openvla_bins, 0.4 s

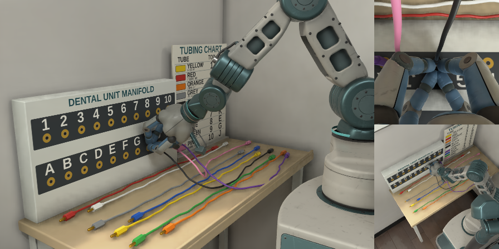R -98 50 1062, -64 48 60, -76 -47 -44, 5, tips 0 -15 155, 14 0 156, 0 9 153, -8 0 153. Camera 1212, -1 -97 -23

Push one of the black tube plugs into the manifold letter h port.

131 131 126 128 128 128 0 128 112 136 149 128 142 128 148 142 107 128 141
